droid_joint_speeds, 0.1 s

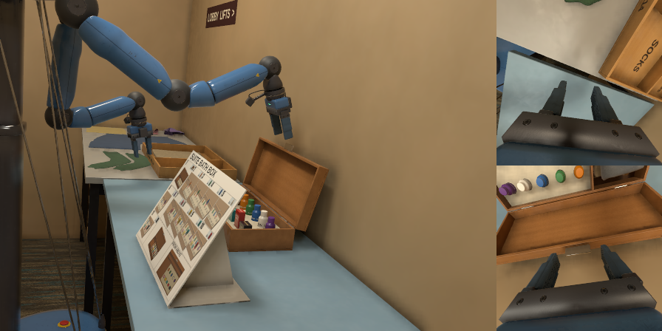R joints 0 48 70 0 -98 1, 749 -217 1137, 34 0 -94, 1 100 0, 78. L joints 23 -13 122 2 -97 -98, 370 330 936, 20 5 -98, 95 24 21, 48. Torso joints 783. Base. Camera 65 -1679 1344, 36 91 -20, 93 -34 11

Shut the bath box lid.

[0.03, 0.21, -0.40, 0.01, 0.06, -0.02, 0.17, 0.00, 0.00, 0.00, 0.00, 0.00, 0.00, 0.49, 0.000, 0.000, 0.000, 0.00]
